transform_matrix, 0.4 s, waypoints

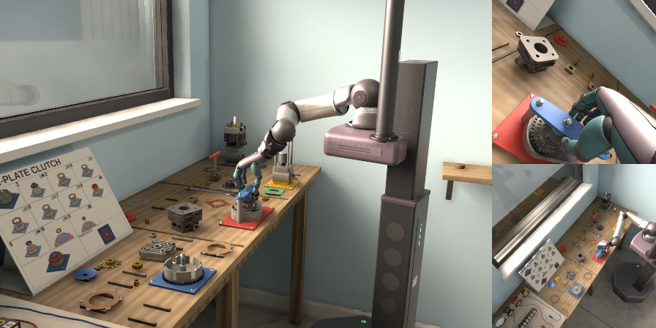R 341 312 104, 1 0 -100, 96 29 1, 35, tips 15 21 124, 21 71 125, 4 71 125, -13 71 122, -28 69 109. Base. Camera -559 1616 618, 55 -79 -26, -82 -57 1
matrix: -0.286 0.958 0.013 0.341 0.958 0.287 -0.001 0.312 -0.005 0.012 -1.000 0.104; gripper: 0.035; thumb: 0.015 0.021 0.124; index: 0.021 0.071 0.125; middle: 0.004 0.071 0.125; ring: -0.013 0.071 0.122; little: -0.028 0.069 0.109
base: 0.000 0.000 0.000

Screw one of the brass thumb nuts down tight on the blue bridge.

matrix: -0.287 0.958 0.014 0.341 0.958 0.287 -0.001 0.312 -0.005 0.013 -1.000 0.107; gripper: 0.046; thumb: 0.015 0.016 0.124; index: 0.021 0.077 0.125; middle: 0.004 0.076 0.125; ring: -0.013 0.078 0.122; little: -0.028 0.079 0.109
